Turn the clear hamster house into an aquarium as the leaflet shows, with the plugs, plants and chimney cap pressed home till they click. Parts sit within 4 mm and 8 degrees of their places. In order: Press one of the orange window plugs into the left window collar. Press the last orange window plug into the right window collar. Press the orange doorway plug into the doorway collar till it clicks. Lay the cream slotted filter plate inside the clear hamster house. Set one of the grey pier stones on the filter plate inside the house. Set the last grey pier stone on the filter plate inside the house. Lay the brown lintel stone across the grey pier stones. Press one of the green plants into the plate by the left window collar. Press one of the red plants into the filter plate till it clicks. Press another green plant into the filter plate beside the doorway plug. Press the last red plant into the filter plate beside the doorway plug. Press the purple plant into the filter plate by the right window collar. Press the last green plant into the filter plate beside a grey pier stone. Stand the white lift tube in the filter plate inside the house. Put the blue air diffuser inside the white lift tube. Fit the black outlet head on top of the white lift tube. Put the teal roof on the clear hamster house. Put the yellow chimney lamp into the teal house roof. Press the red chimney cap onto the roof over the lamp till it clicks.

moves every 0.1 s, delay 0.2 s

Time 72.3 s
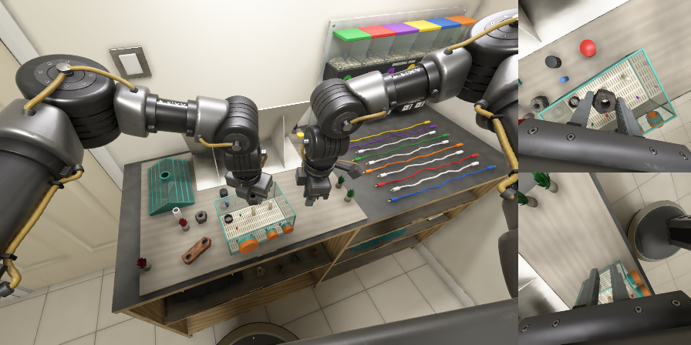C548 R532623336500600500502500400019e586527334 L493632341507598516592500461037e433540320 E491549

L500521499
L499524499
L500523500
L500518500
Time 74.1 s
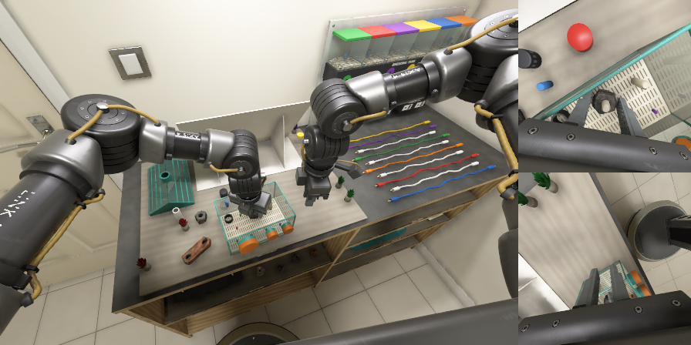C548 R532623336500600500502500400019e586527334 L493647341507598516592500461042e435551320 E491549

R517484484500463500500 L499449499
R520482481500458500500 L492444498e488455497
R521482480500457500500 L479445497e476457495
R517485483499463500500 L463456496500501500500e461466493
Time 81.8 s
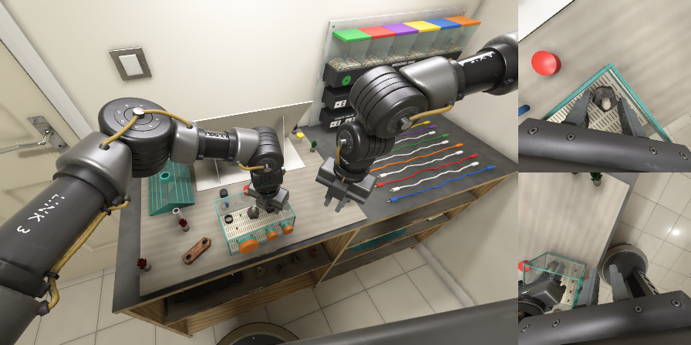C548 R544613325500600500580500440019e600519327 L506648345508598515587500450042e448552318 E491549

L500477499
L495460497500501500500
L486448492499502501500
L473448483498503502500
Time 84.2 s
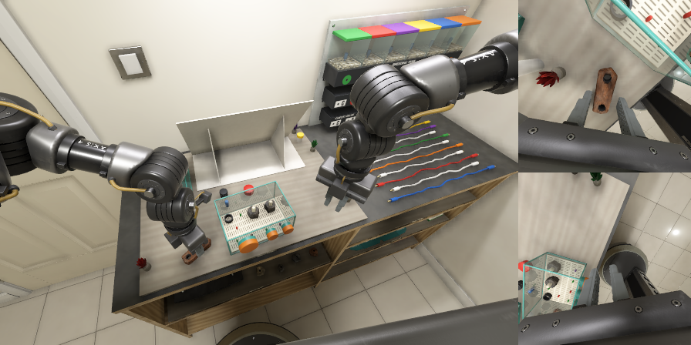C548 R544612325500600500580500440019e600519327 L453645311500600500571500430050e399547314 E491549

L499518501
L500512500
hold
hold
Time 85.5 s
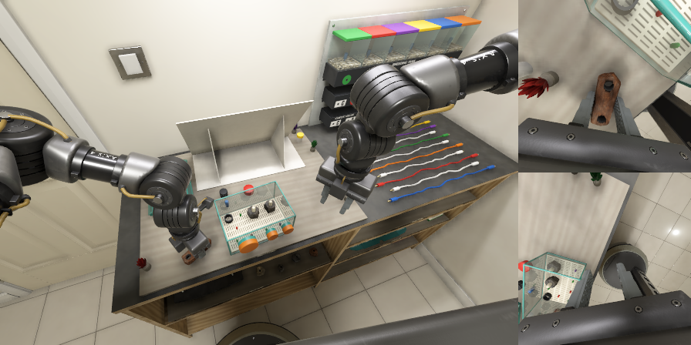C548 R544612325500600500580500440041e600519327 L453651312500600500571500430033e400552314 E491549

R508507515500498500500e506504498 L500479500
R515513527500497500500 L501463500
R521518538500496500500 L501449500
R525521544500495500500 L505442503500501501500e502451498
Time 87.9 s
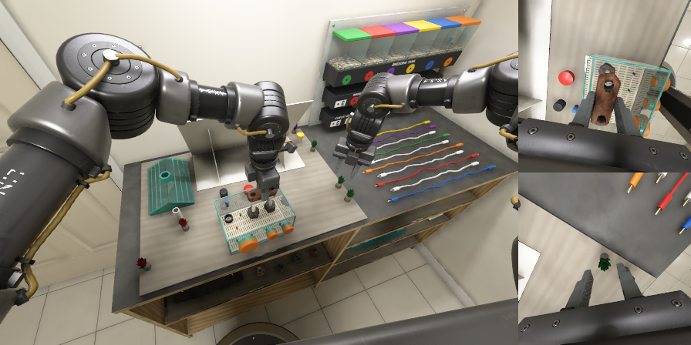C548 R569640371500600500590500456041e602538330 L500630343499600501533501406033e450533317 E491549

R499516500 L500526500
L500517499
L500511499
L499509499
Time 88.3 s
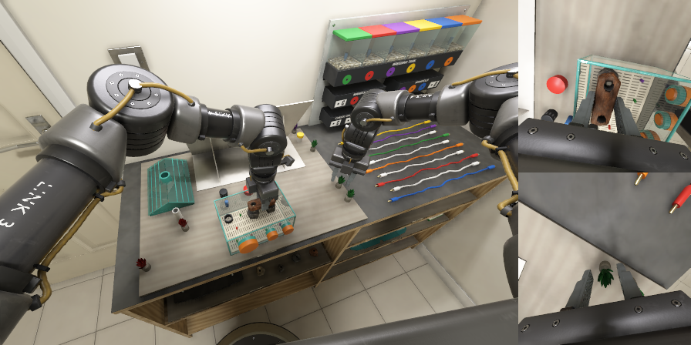C548 R569646371500600500590500456041e601543330 L500639343500600500533501406033e452540317 E491549

R500500500
hold
L500500501
hold
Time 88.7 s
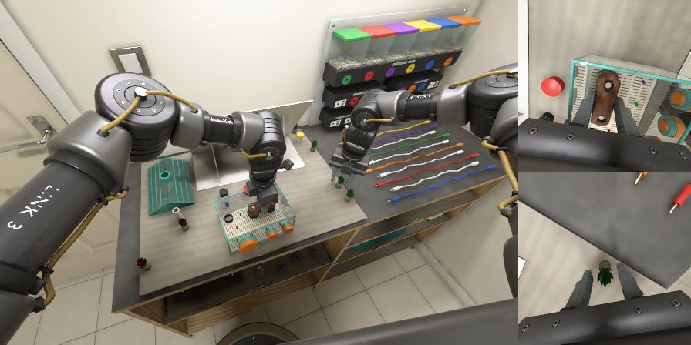C548 R569646371500600500590500456041e601543330 L500641344500600500533501406033e452542318 E491549

L500500500
R500500500500500500460 L500501500500500500510
L500501500500500500505
hold
hold
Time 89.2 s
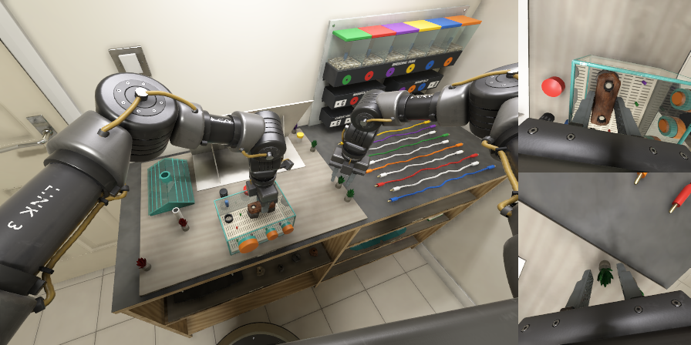C548 R569646371500600500590500456025e601543330 L500642343500600501533501406040e452542318 E491549

hold
hold
R498492498 L499491499
R494479496500498500500 L498477498
R482469489500495500500e498475499 L489465494500499500500
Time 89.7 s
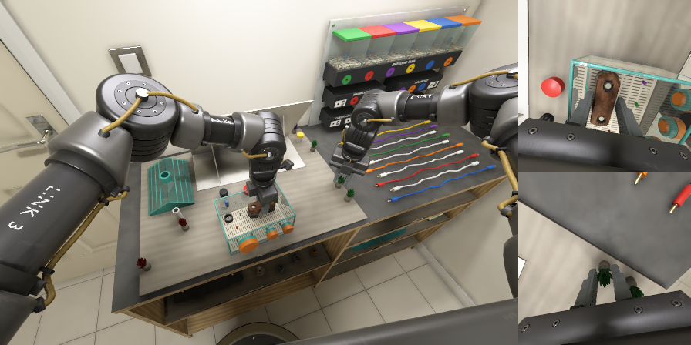C548 R569646371500600500590500456023e601542330 L500641343500600500533501406038e452542318 E491549

R467465478500492500500e494472500 L475460486500498500500
R456466469500489500500 L460465478500497500500
R450467467499488500500 L449477472499496500500
R450470467499488499500 L444489469499495500500
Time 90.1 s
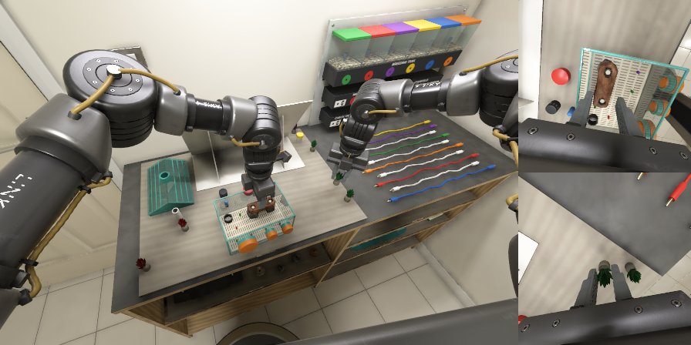C548 R558633364500600501594501465023e599533330 L491627339499600501536501407038e439530318 E491549

R450473467499488500500 L442495469499494500500
R449476465499487500500 L442498468499494500500
R448479464499487500500e463482507 L442500468499495500500e442495488
R447484463500486500500e457484508 L443504468499495500500e444498484
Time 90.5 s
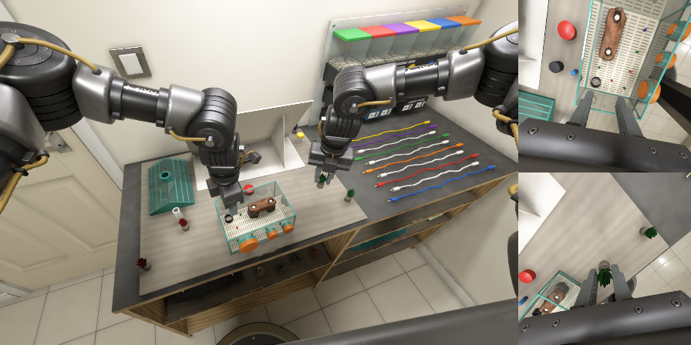C548 R538621350500600500598500482023e590525332 L469623327500600501542501409038e415527316 E491549

R446488463500486500500e453488507 L442507468499495500500e445502482
R446492463500486500500e450492506 L443511468499495500500e446507480
R446494464499487500500e447494504 L444514469500495500500
R455500470499489501500e455499502 L445516470500495500500
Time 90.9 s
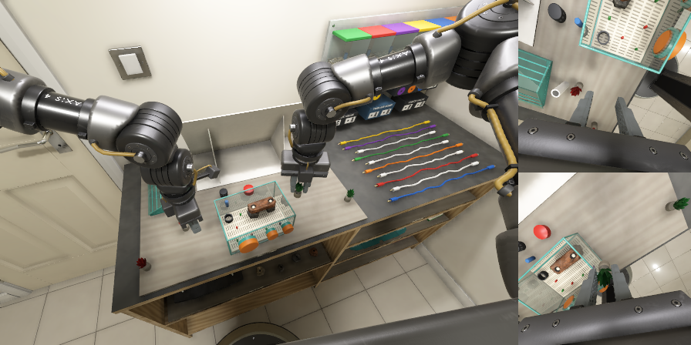C548 R517616336501600501600499501023e571520335 L446626314500600500548500413038e393527310 E491549

R470509479499493501500 L446516470500495501500
R485512489500496501500 L454514474499496501500
R496508496 L466511480499497500500
L479506488
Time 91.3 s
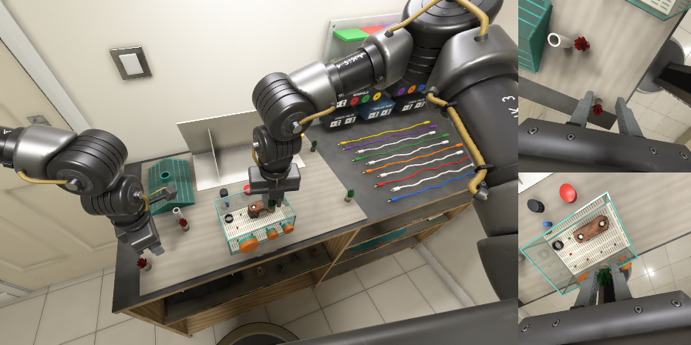C548 R504618327500600500599500512023e558522336 L428631304500600500554500416038e374533298 E491549

L491503494500499501500
L498501499
hold
R500500501
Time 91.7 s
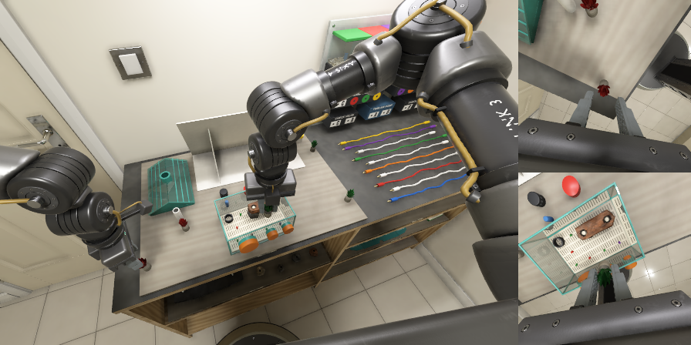C548 R503619326500600500599500513023e557522336 L420634300500600500556500417038e368535294 E491549

R500502501 L500502500500500500503
R499512501 L500512501
R499525502 L501523502
R500538503 L501529502
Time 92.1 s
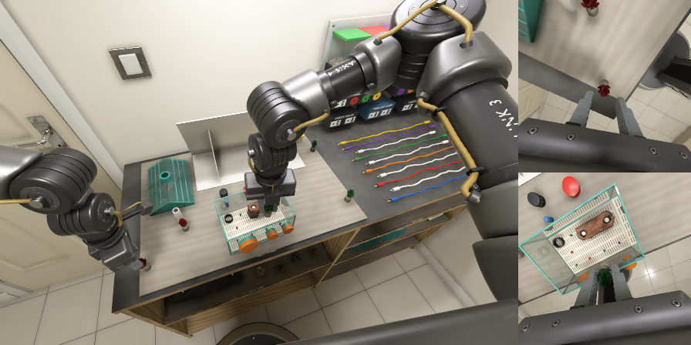C548 R503620327500600500599500513023e557524337 L420635300500600500556500417041e368536294 E491549

R500543502 L500528501e503520504
R500540500 L500518500
R500530499500499500500
R501520499e494512501
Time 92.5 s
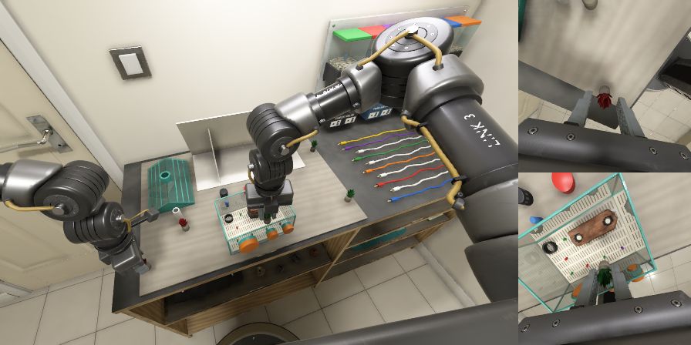C548 R503635327500600500599500512023e555535338 L420644300499600500556500417041e369543295 E491549

R500514499e497509501
R500512500e496508500
R500511500e498510500
R500511500
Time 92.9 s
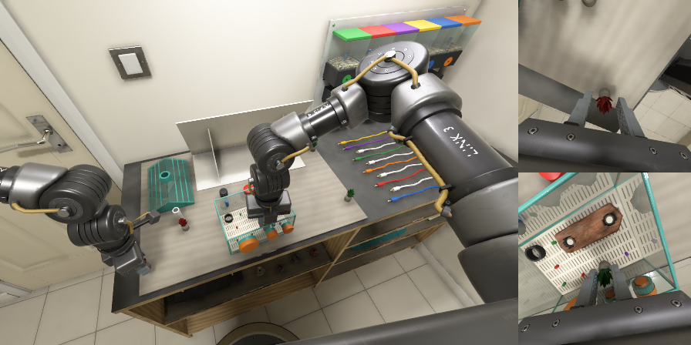C548 R503642327500600500599500513023e553541339 L420646300499600500556500417041e369544296 E491549

R500514500500500500500
hold
hold
R500510500
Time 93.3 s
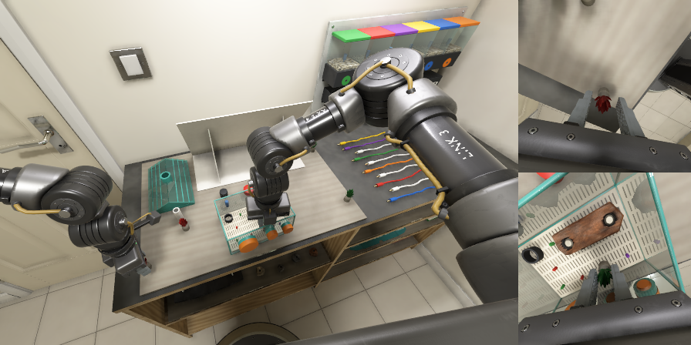C548 R503643328501600501599499513023e552542340 L420646301499600500556501417041e369544297 E491549

R500507500
R500503500
R500501500
R500500500
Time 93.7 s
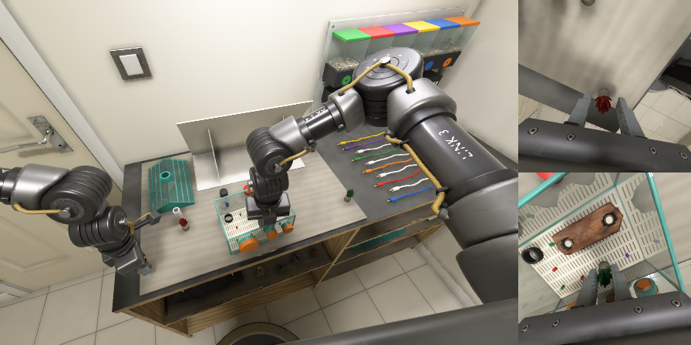C548 R503643328501600501599499512023e553541339 L420646301500600500556500417041e369544296 E491549

hold
hold
R500500500499500501510 L500500500500500500460
R500500500499500501504
hold
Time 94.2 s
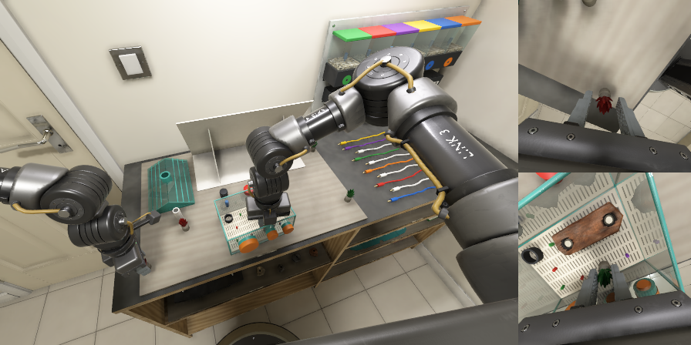C548 R503643327501600500599499513023e553541339 L420646300500600500556500417041e369544296 E491549

hold
hold
hold
R500491499 L502492501
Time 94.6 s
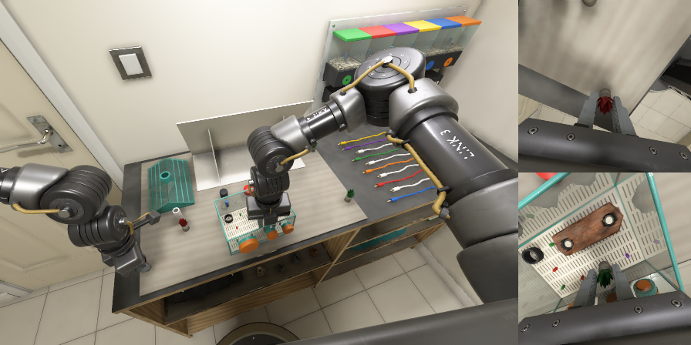C548 R503643327500600500599500513027e553541339 L420646300500600500556500417024e369544296 E491549

R500477500501500499500 L506479503500499500500
R506460503501501499500 L518467508500497500500
R517449507499502500500 L534463515500495500500
R532452513498504500500e541462494 L547463521500493500500
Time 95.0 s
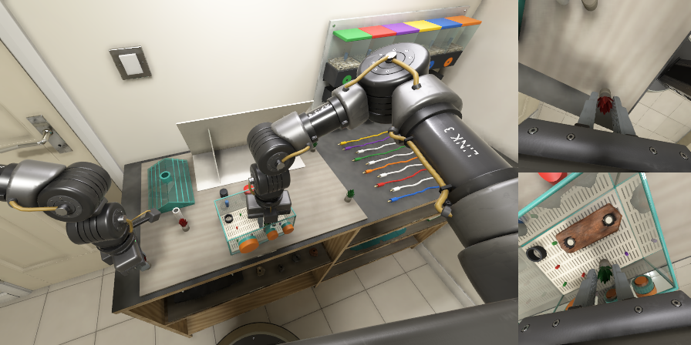C548 R503637327501600500599499513027e555535338 L422641301500600500557500418024e371538297 E491549

R548466519497506501500e556472492 L553464524500492501500
R559482523495508501500e563486490 L555467526500492500500
R562493525495508500500e562495488 L555471526500492500500
R562501526495508500500e556504487 L557476527500491500500
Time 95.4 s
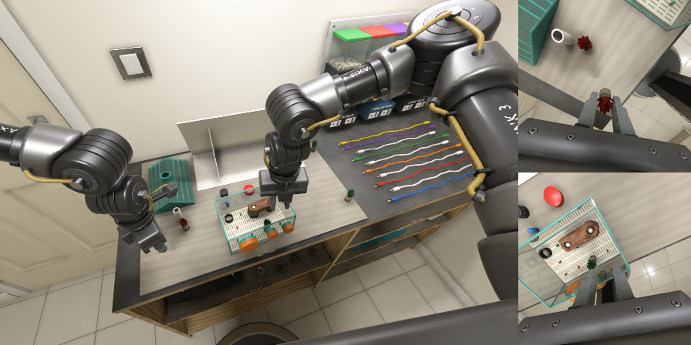C548 R520620334499600496600501505027e575524336 L442625311499600500565501424024e389527307 E491549

R561507525496508500500e552507486 L558482527500491500500
R561513525495508500500 L559487527500491499500
R561518525496508500500 L558491527500491499500
R559521524496508500500 L549498523500492500500
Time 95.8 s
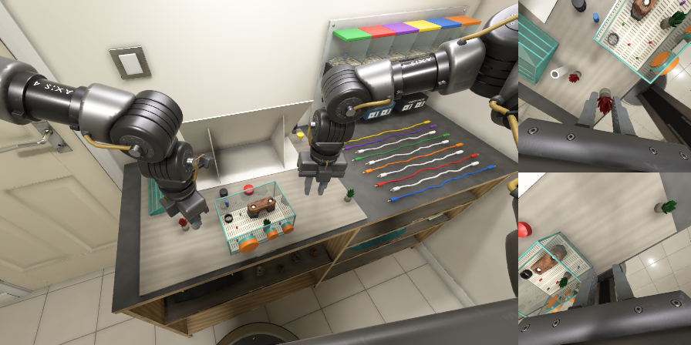C548 R542621343498600491600501495027e597526330 L462617320499600500573500432024e411521314 E491549

R557523523496507500500 L533509516501495500500
R549521520496506499500 L516512508
R538516516498505499500 L505508503501499499500
R522509510499503499500
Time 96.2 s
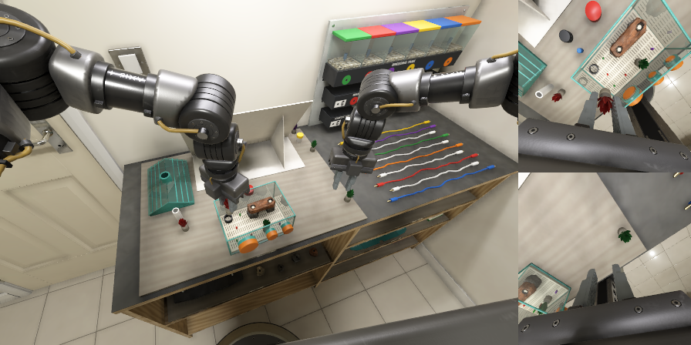C548 R567631354496599484599501484027e607533326 L480618328499600500579501439024e425524317 E491549

R510504504
R502501500
hold
hold
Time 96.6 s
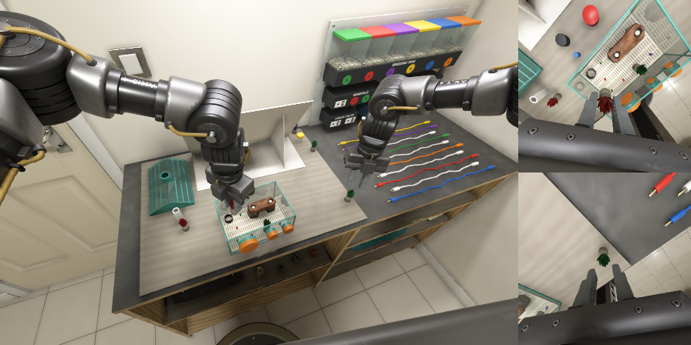C548 R574634356497598483598500481027e609535326 L480619329500600500579500439024e426525317 E491549

hold
hold
hold
R499499500
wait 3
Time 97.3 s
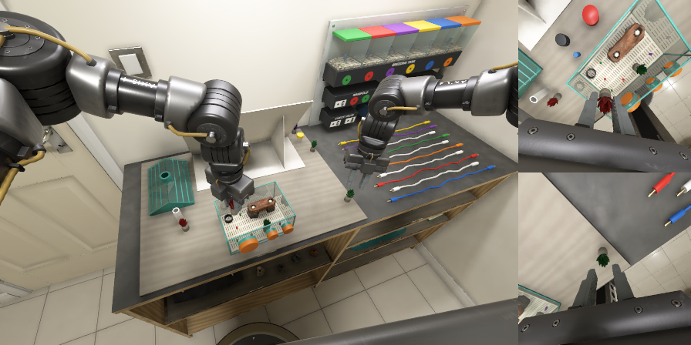C548 R574633356497598483598500481027e608535326 L480619328500600500579500439024e426525317 E491549

R500504500500500500514 L500513500
R499510501 L500528500
R499519501 L500540500e506526505
R500525502 L499543500
R500526500e500525502 L499538499
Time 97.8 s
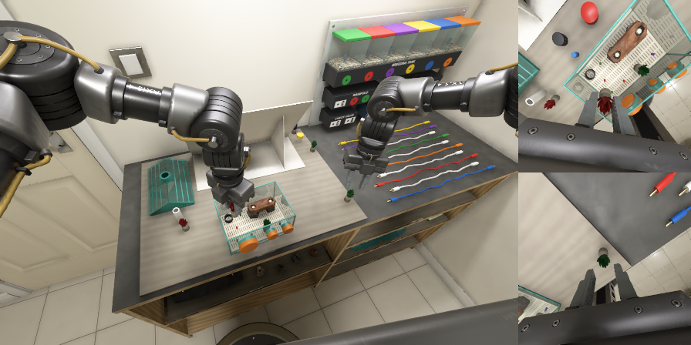C548 R573637357497598483598500481041e608537327 L480628329500600500579500439024e427531319 E491549

R500522500e500523501 L500529499
R500513499e501513501 L500520499
Re498502500 L500514500
L500511500
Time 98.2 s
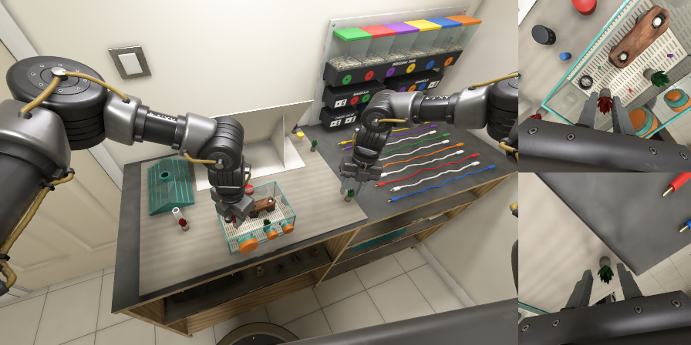C548 R573646357497598483598500481041e607545327 L480641328499600500579500439024e429540320 E491549

L499511500
L499512499
R500501501 L499515499
L500515499
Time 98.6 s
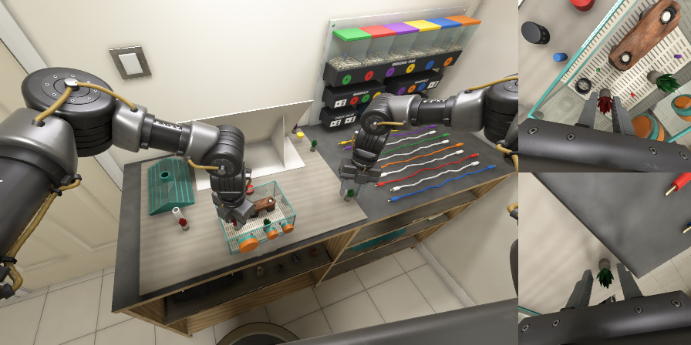C548 R573645357497598483598500481041e607544328 L480642329500600501579501439024e429542321 E491549

hold
L500510499
L500506499
L500503499
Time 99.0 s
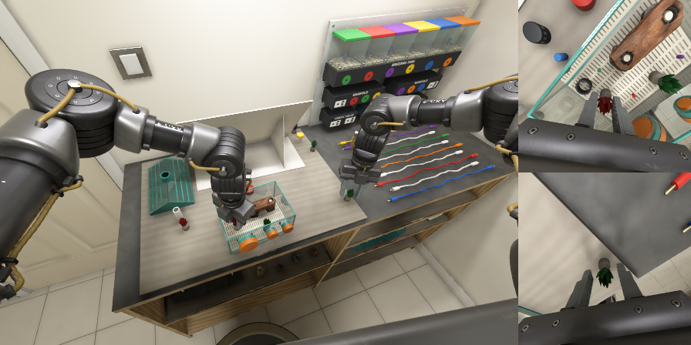C548 R573645357497599483598500481041e607544328 L480643329499600502580502439023e429542321 E491549

L500500499
hold
hold
R500500500500500500460 L501500499499500499510
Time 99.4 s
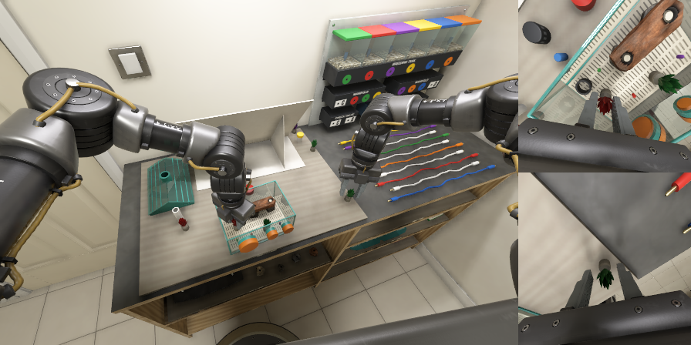C548 R573645357497598483598500481041e607544327 L480642329499600501580502439023e429541320 E491549

L501500499499500499504
hold
hold
hold
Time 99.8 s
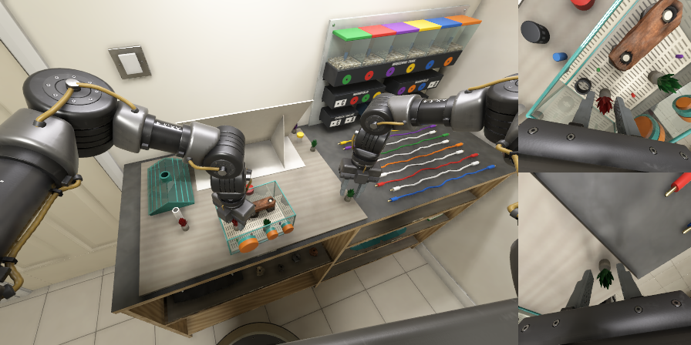C548 R573645357497598483598500481026e607544327 L480643328499600500580501439029e429542320 E491549

hold
R499497499 L500497500
R498486499 L499485500500500501500
R494472498 L498469500501499501500
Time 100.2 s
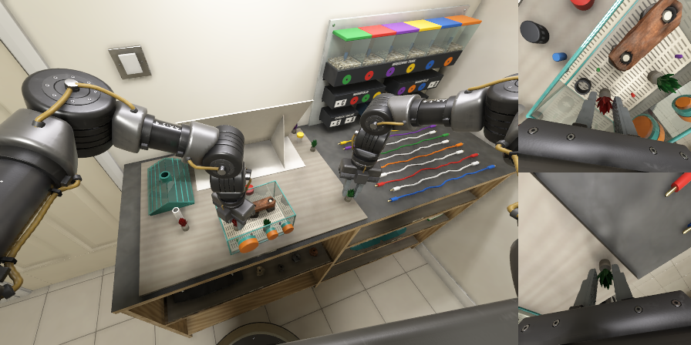C548 R573645357497598483598500481024e607544327 L480642328500600500580500439027e429541320 E491549

R482462492500501500500 L494454500501493501500
R468459485500502500500 L487447500500484500500
R455464481 L475457500500469499500
R447472478499502500500 L463474501500456499500e462485492
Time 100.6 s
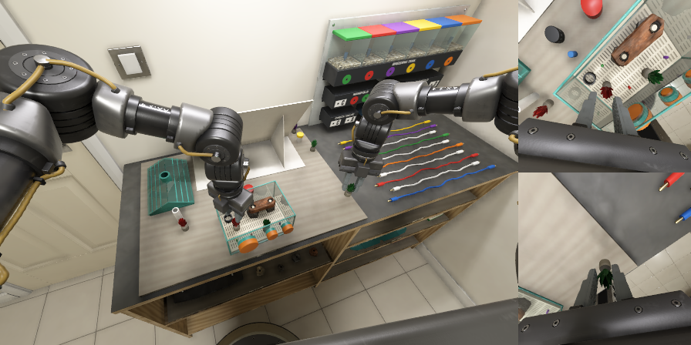C548 R564630353496599484598500479024e607537327 L477624329499600501588501452027e424530318 E491549

R443478477499502500500 L457491501500448500500e461491492
R443480477499503500500e469486512 L457502501500447500500e464494491
R443482476500503500500e463480512 L458511500500446499500e463505491
R444483475500503500500e460482511 L458518500500446499500e462516491
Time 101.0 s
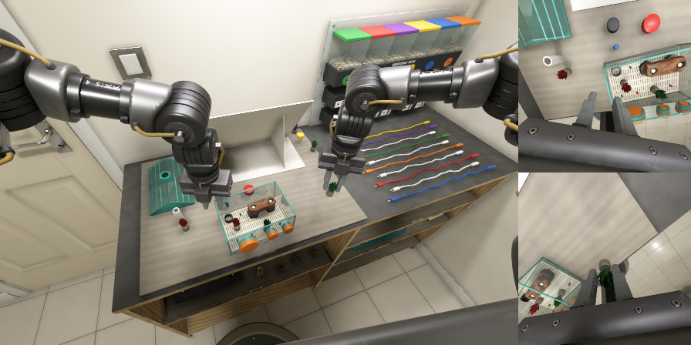C548 R545622345496599483597500477024e598531330 L463620329499600501599501511027e410526315 E491549

R442485475e458488511 L458525500500446500500e462524491
R441489475499503500500e455494510 L459529500499449500500e467526492
R441492476499503501500 L468524501500459500500
R441494476500503501500 L477517501500471500500
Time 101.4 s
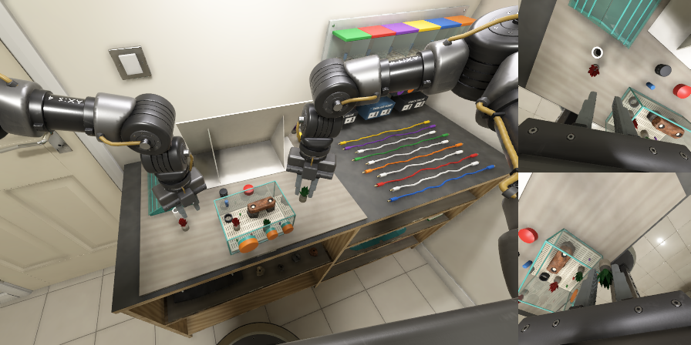C548 R519616334496599483596499472024e581526335 L445630329500600500561500579027e395533311 E491549

R441497475500502501500 L489509500500485500500
R442498474500503500500 L496503499500494500500
R443499475500503500500
R446501477e447502496
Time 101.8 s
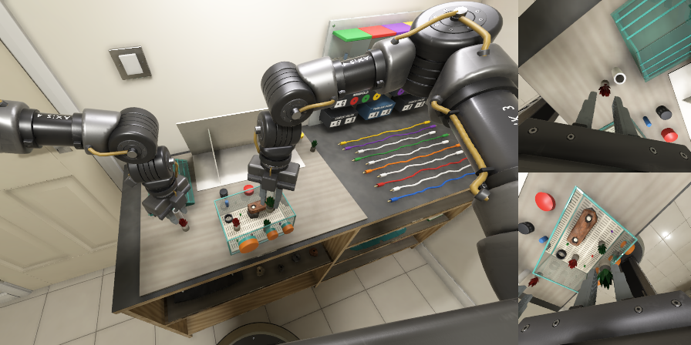C548 R496615324495598483595499469024e560527337 L440634329500600500544500590027e389538309 E491549

R461508484500502501500e462505496
R477514490
R492512496
L502500501
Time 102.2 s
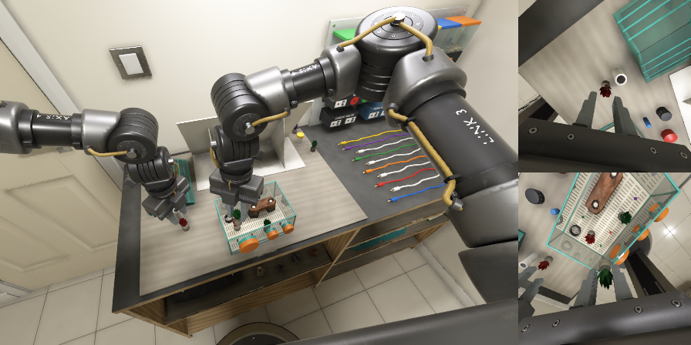C548 R482617319495598484594500467024e544529336 L440634329500600500544500590027e390538310 E491549

hold
hold
hold
R499511501 L500504500500500500514
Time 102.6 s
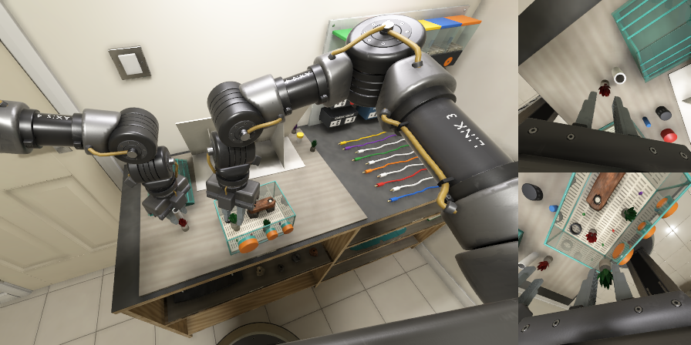C548 R481619318494598484594500467024e543530336 L440634329500600500544500590027e389538309 E491549

R499523501 L500509500
R499537501 L500518501
R499542501 L500524501
R500540500 L500525500
